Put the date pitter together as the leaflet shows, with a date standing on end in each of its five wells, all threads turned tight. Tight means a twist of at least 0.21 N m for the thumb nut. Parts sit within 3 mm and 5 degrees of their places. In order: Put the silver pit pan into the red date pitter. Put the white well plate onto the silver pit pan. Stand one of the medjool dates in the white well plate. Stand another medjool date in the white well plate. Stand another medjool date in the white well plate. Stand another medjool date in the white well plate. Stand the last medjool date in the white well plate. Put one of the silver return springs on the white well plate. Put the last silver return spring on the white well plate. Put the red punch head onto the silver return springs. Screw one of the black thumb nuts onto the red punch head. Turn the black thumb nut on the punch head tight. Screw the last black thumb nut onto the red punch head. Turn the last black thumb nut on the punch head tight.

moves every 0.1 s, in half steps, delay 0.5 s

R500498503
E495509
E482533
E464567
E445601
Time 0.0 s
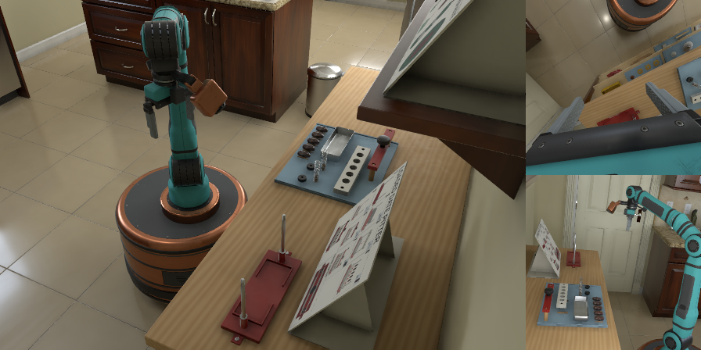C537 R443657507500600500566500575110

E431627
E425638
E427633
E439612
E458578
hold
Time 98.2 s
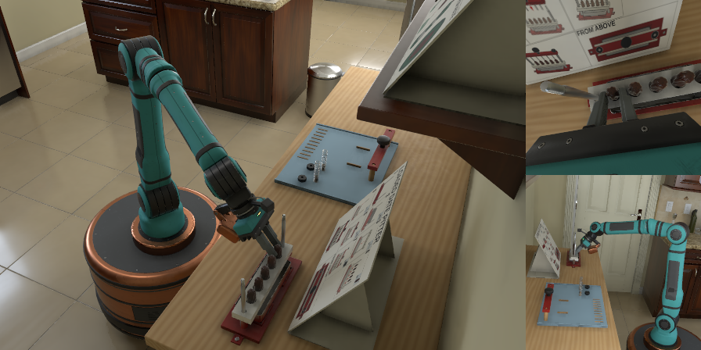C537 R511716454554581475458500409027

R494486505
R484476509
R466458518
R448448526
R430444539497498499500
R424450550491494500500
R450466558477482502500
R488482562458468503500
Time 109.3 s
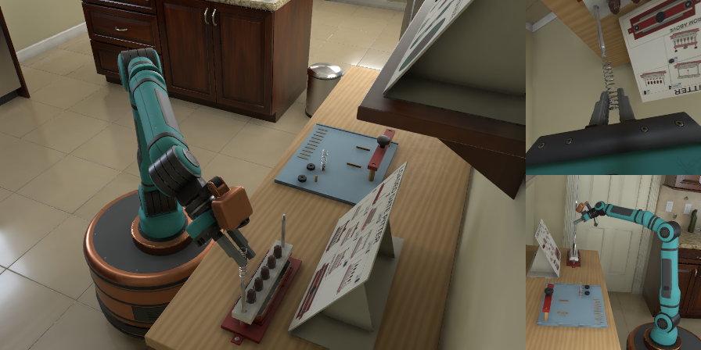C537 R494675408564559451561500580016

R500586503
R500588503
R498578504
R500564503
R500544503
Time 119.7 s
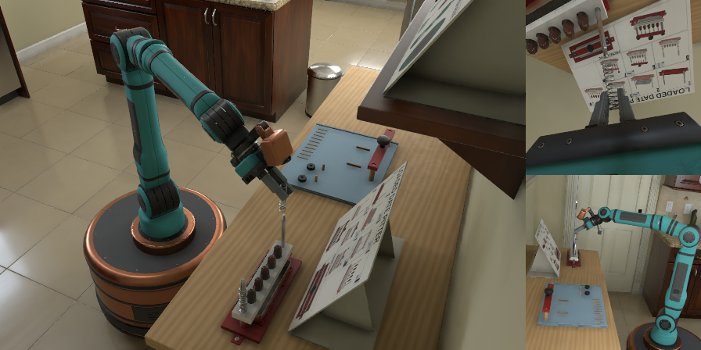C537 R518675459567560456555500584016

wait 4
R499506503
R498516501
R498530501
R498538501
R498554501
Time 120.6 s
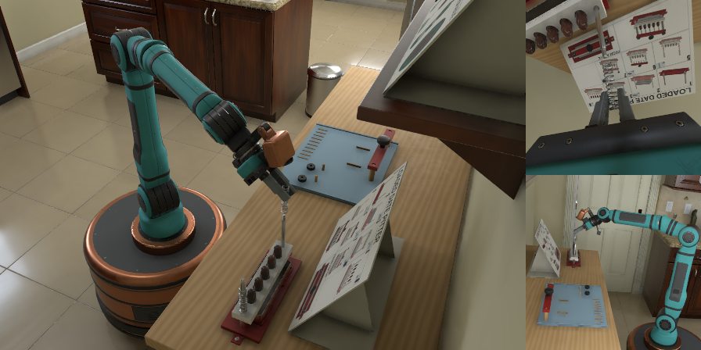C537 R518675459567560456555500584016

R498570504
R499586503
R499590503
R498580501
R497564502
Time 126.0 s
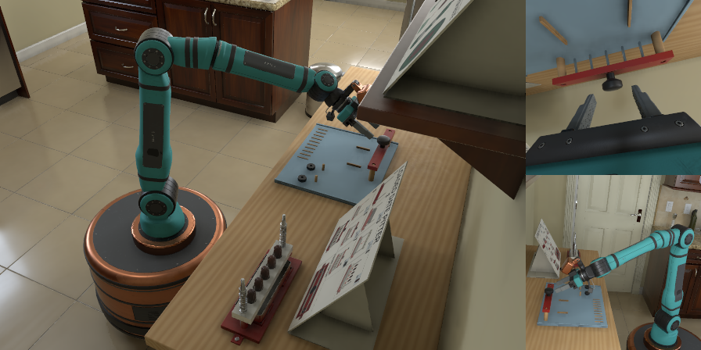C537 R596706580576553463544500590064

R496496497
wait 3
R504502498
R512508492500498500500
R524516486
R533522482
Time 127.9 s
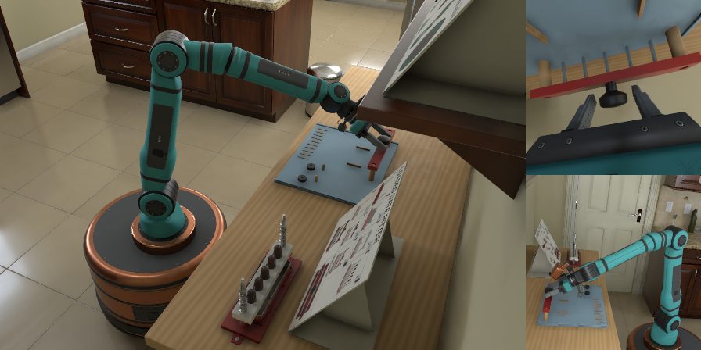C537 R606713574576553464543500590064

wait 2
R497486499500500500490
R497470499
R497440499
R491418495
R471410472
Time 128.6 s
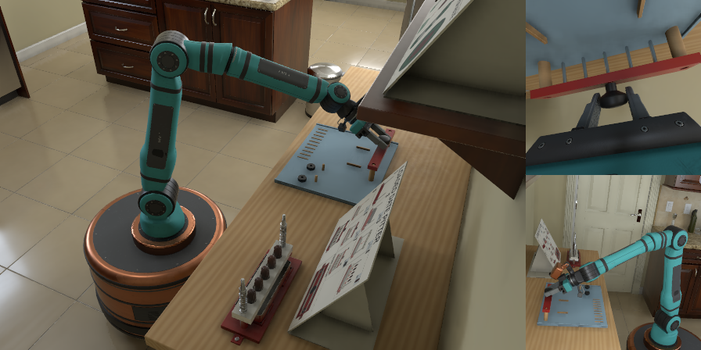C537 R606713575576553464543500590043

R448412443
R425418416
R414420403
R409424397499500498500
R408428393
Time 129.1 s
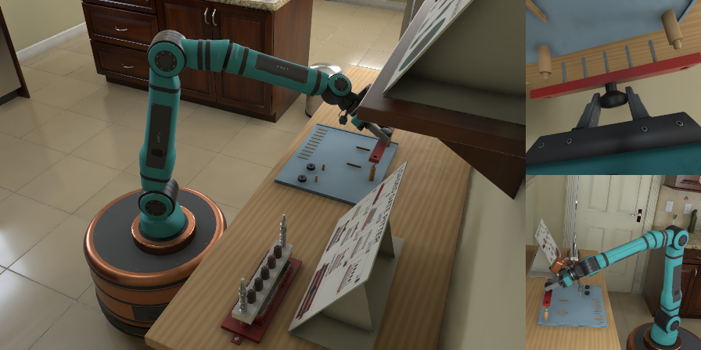C537 R605702573576554464543500590043

R405434392
R403438391
R402446389
R400454385
R400464383
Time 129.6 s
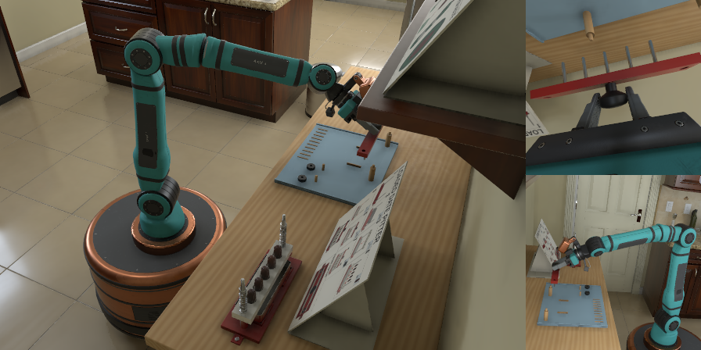C537 R587685552577553464542500591043

R398468384
R398470384
R398474384
R400476383
R399478382
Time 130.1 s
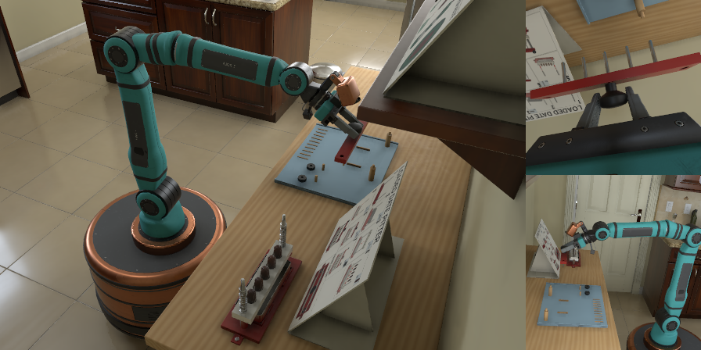C537 R566674527577553464542500591043

R399480381
R397484382
R397488382
R399494381
R399502381
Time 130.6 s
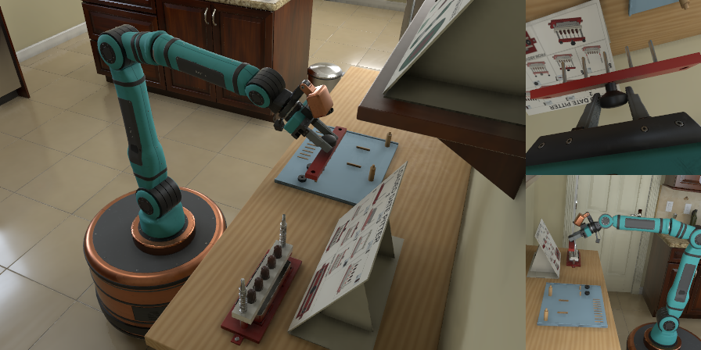C537 R544669501577553464542500591043

R400512383
R400522383
R401530385501500502500
R403536386
R411538393
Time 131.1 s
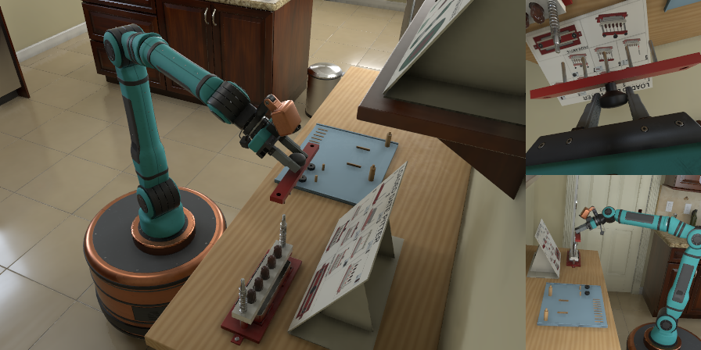C537 R521667475577553464542500591043

R441536406
R480534423
R525530440498500501500
R552526454
R553516471
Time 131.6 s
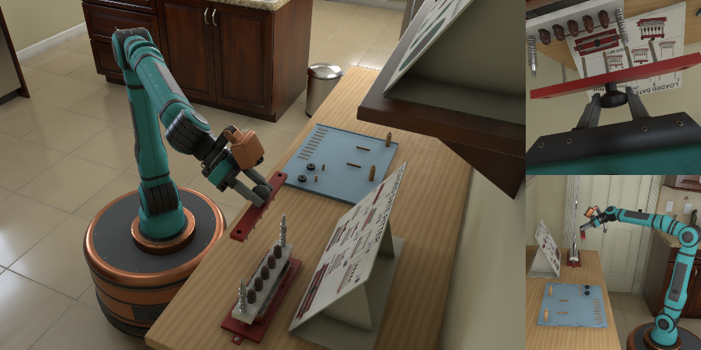C537 R499674449577553465542500591043

R541510483
R520502495
R509498500
hold
hold
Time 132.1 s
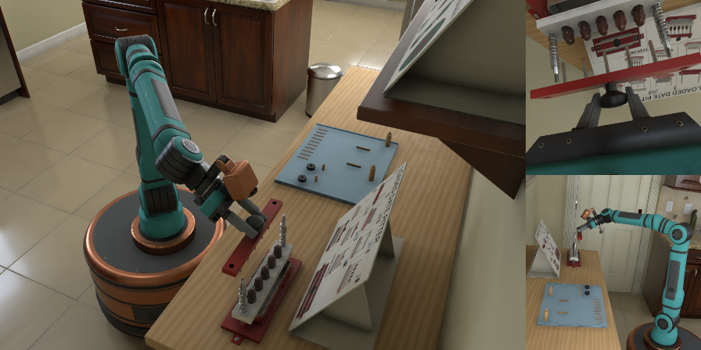C537 R503681435577553464542501591043

hold
hold
hold
R500496504
R501496506
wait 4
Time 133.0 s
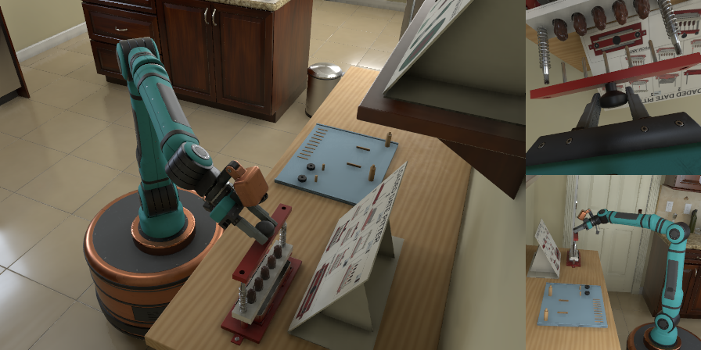C537 R506682434577553464542501591043

R500498504
R500502504
R502506504
R501508502
R499510503
R499510503
R497510503
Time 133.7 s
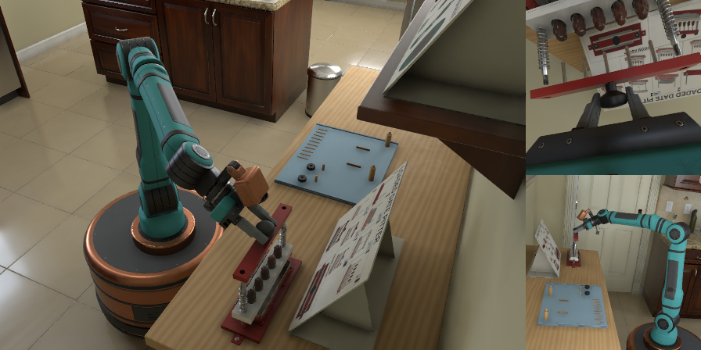C537 R506682435577553464542501591043

R499508503
R500508504
R500508504
R500510504
R499508503
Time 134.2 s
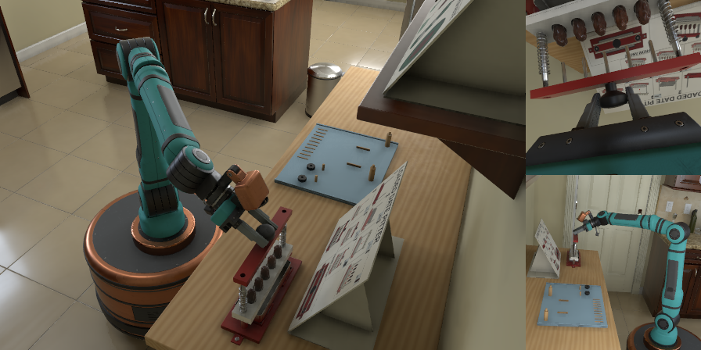C537 R506685434577553464542501591043

R499508503
R499508503
R499508503
R499508503
hold
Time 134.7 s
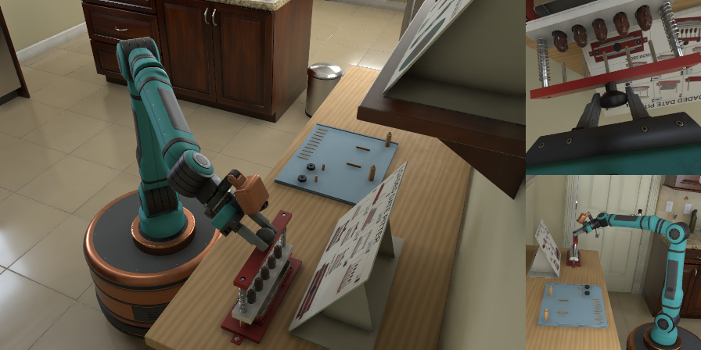C537 R506688435577553464542501591043

hold
R500496504
hold
hold
R499496503499500498517
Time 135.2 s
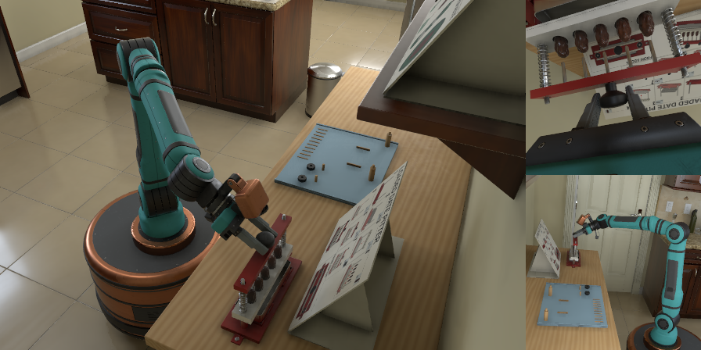C537 R506691434577553464542501591043

hold
hold
hold
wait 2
R490492507
R480482514
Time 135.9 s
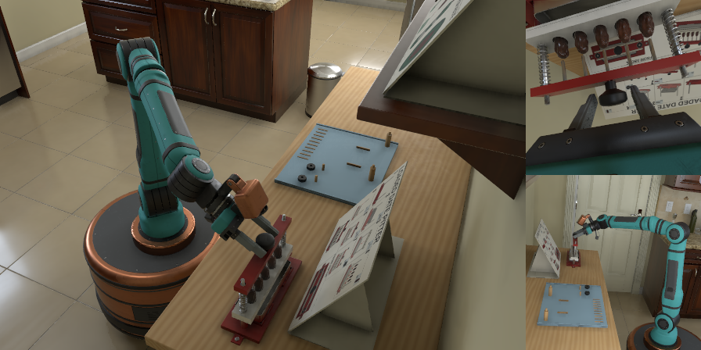C537 R506691435577552464542500591060

R457466526
R447458542499500503500
R466466575494502511500
R503480607488502521482
R536494635484500527500
R546500646481496526500
R548508650481492520500
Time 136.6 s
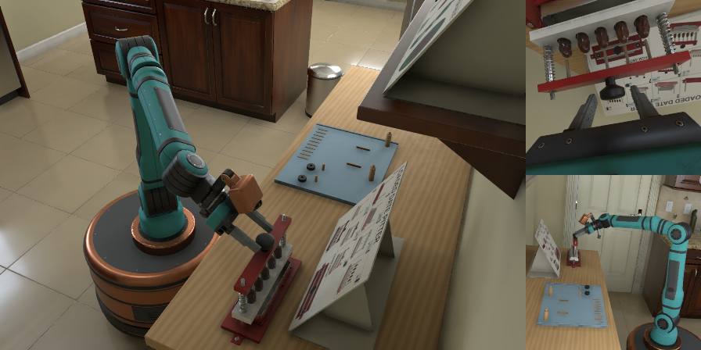C537 R500686438577553464542501591060

R549516651480488514500
R548524651482484510500
R550528652484482509500
R550530652488480509500
R549534652491478512500
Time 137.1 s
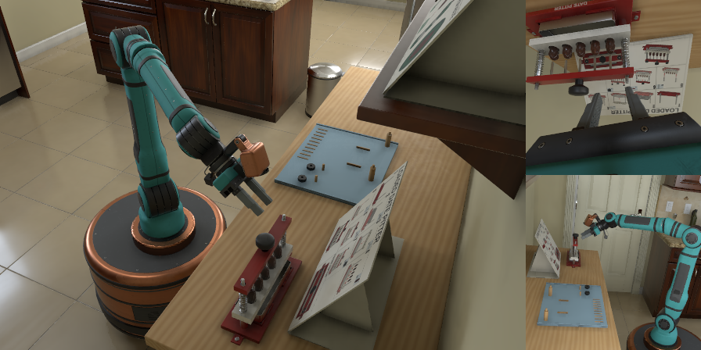C537 R505685466568560458539519590042

R549540652498478521500
R544544652505478532500
R541548640511480539500
R533548628514480542500
R526548610520482550500
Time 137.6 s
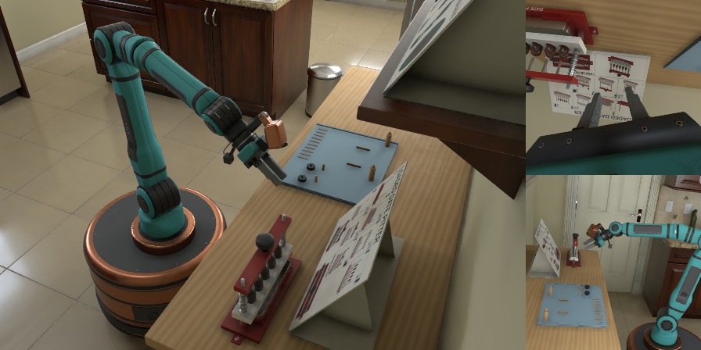C537 R517691499569560459525532591042

R517546597527484560500
R512546588530488567500
R510542586530488569500
R508540581529488566500
R509538569528488559500
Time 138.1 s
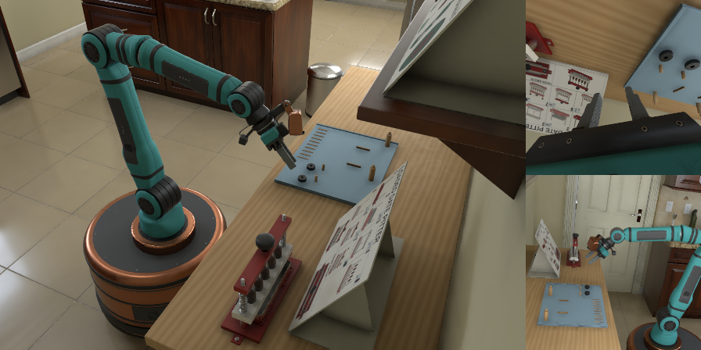C537 R525702530554580473502531595042

R521548541521492541500
R530556515513496522500
R531552497
R523538494
R511518496
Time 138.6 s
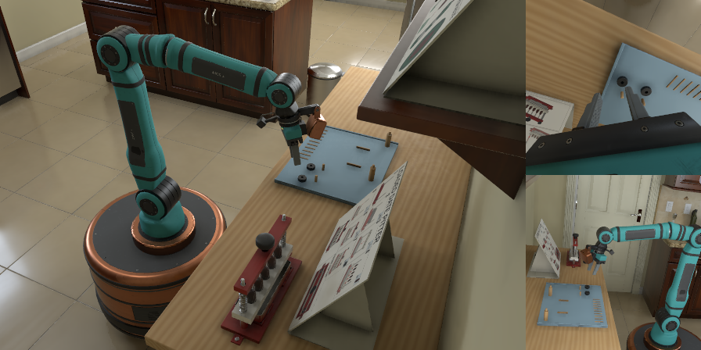C537 R528712548510599495484507598042

hold
R500500498
hold
hold
hold
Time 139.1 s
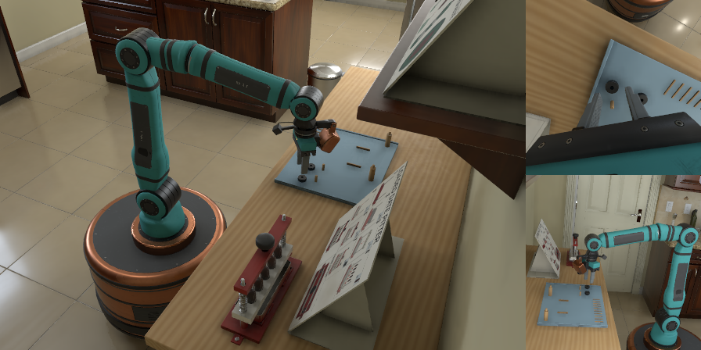C537 R534722549500600500482500598042

hold
R496498499
hold
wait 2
R498506500
R496518499
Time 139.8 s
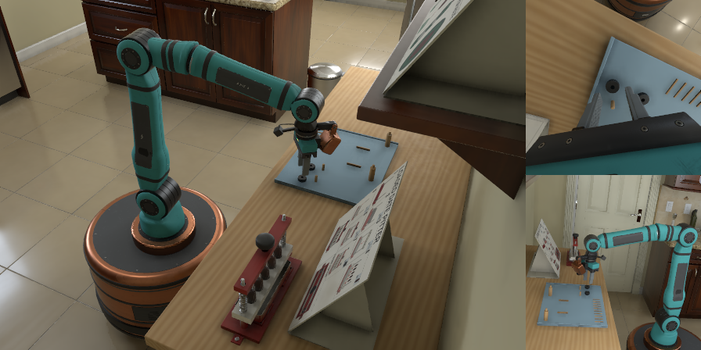C537 R534722549500600500482500598042

R496532497498502500500
R496538499
R498536500
R498528500500500500500
R498516500
hold
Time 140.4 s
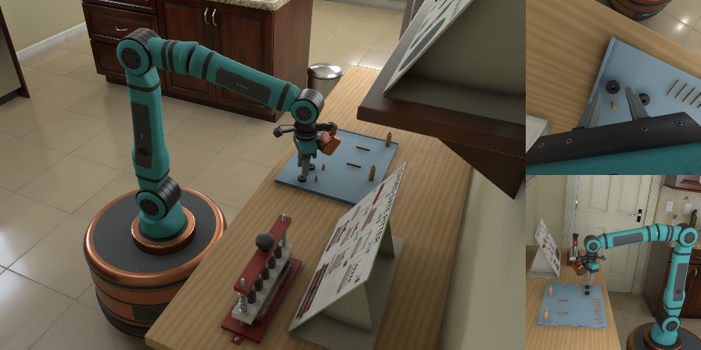C537 R534724549500600500482500598042

hold
R498498502500500500479
hold
hold
hold
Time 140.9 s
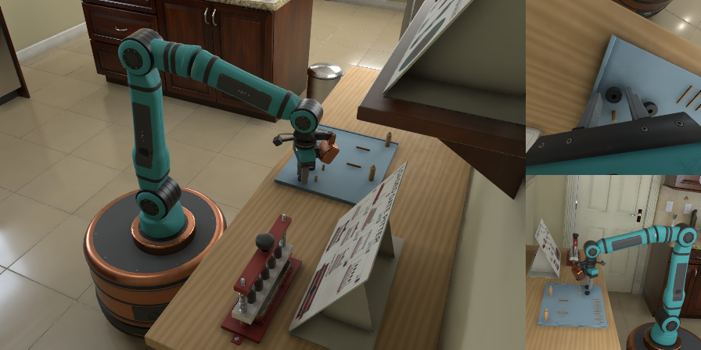C537 R534731548500600500482500598042

hold
R498496500500500500494
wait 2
R498486500
R498470500
R496442499
R495420493498498498500
R491412470489492484500
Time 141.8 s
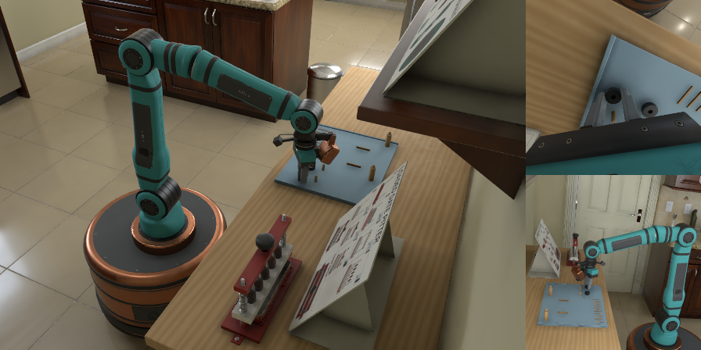C537 R534731549500600500482500598027

R488418443479484470500
R481426417468478455500
R478428403463474447500
R476430397460472445500
R475430397460472445500
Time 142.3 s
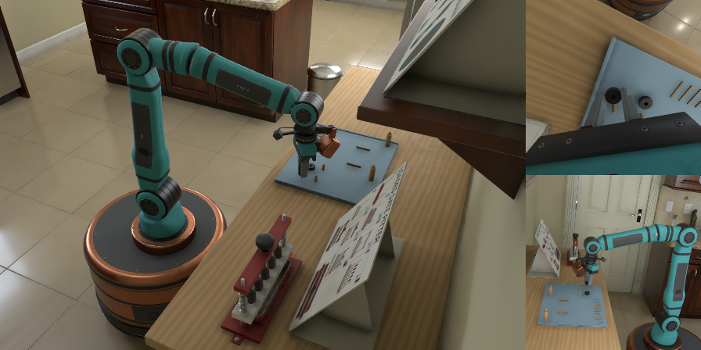C537 R533721548501600499482501598027

R473432393458472453500
R467432385456474462500
R461434373453474472500
R456436362449474477500
R452440355447474486500
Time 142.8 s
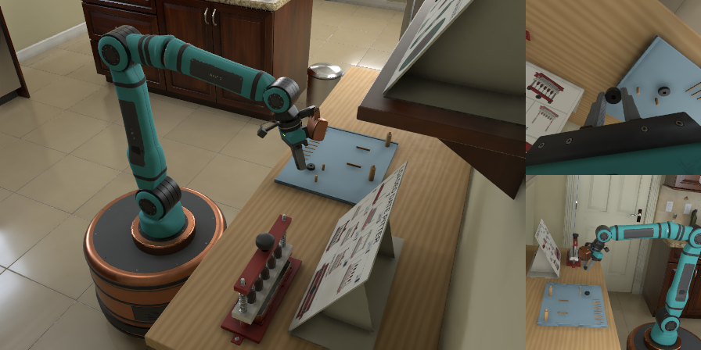C537 R530705529537591480470532590027

R448444352450474493500
R447448350454476504500
R445452349458478512500
R444458351464478522500
R441460351469476528500
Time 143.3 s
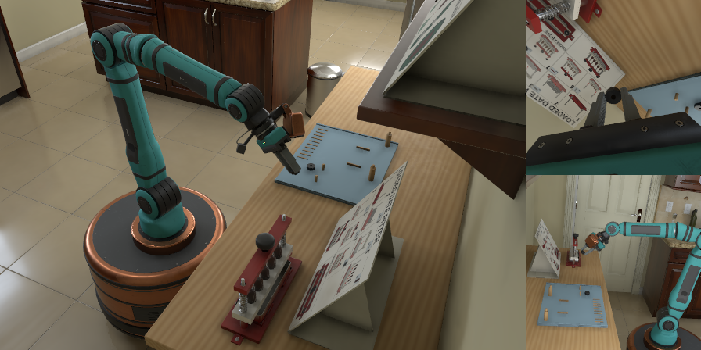C537 R522690502564568464465567565027

R440466352478474537500
R439472355485474546500
R442482362492474552500
R443492373499474553500
R448500389510474555500
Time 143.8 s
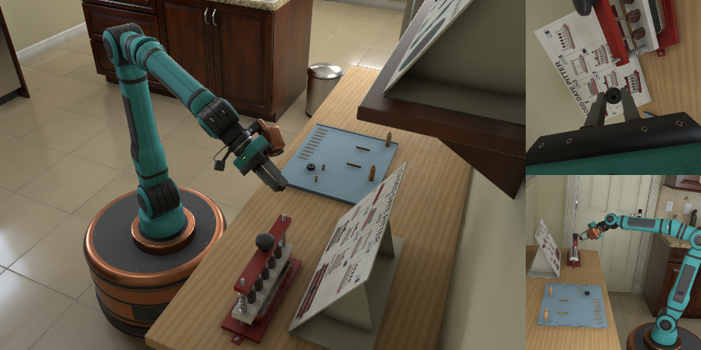C537 R511680469568560457450580533027

R450506406521474557500
R451510416529474560500
R454512419532474563500
R454512422532474563500
R459514425530474560500
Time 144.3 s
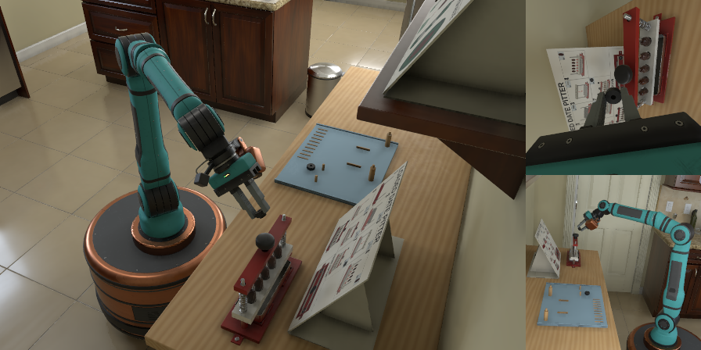C537 R498675438552577464421559513027

R484526439522472545500
R514538454514470528500
R529540473506474512500
R527532484502480504500
R517516494
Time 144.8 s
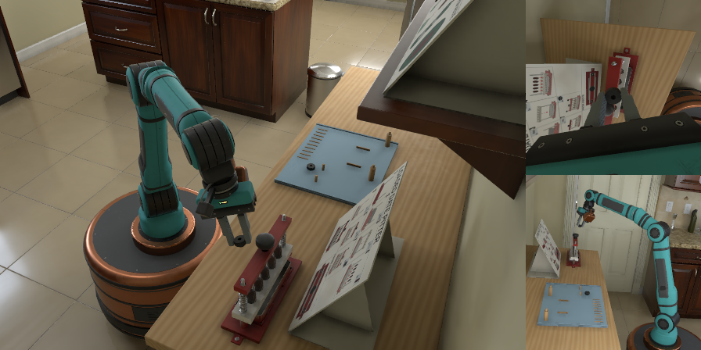C537 R488677419516598491401516502027

hold
hold
hold
hold
hold
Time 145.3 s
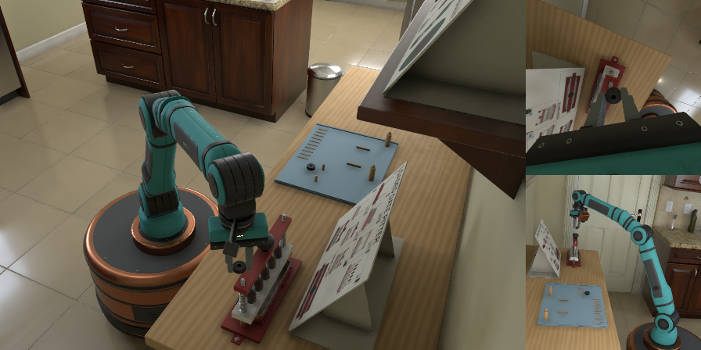C537 R490684410500600500401500484027

hold
R501498504
hold
hold
R499496504
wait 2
R499498504
R499502504
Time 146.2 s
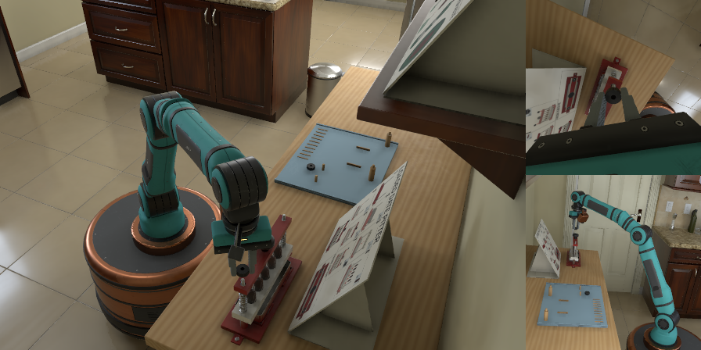C537 R491685410500600500401500483027

R499506504
R500508502
R500508502
R500510502
R499510504
R499510504
R499508504
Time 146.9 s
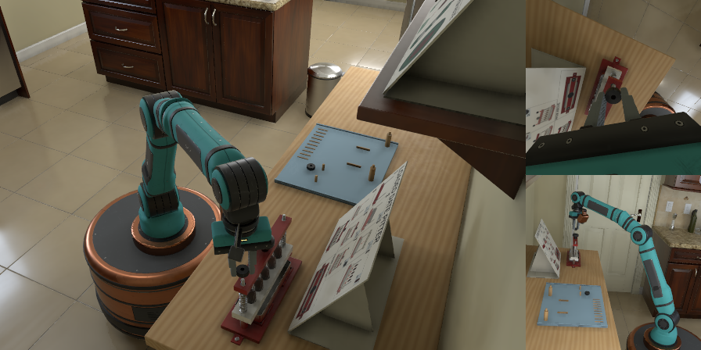C537 R491686410500600500401500483027

R500508502
R500508502
R500510502
R499510504
R499508504
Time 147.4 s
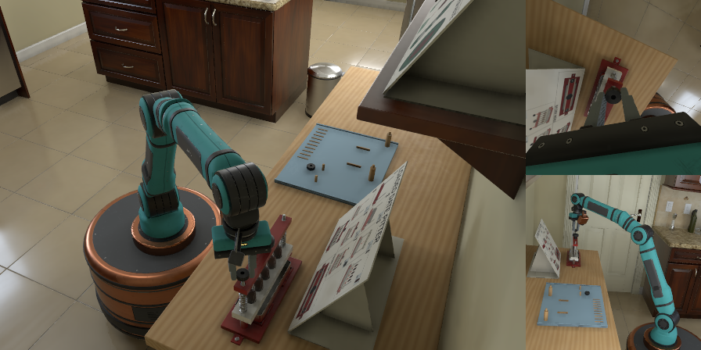C537 R491689410500600500401500483027

R499504504
hold
R499496504
hold
hold
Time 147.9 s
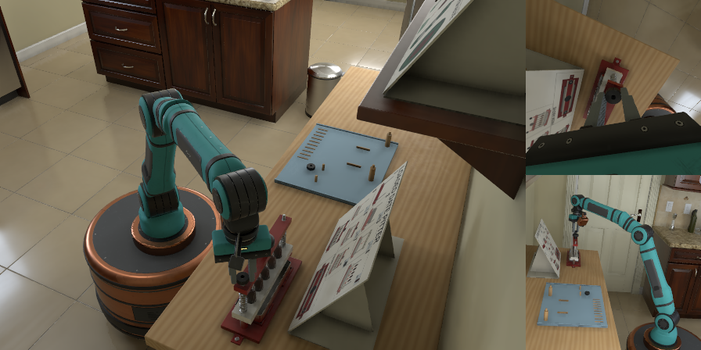C537 R491692410500600500401500483027

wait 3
R498498502500544500500
R498498502500588500500
R498498502500624500500
R498498502500630500500
R499498502500632500500
R499498503500630500500
R498498504500630500500
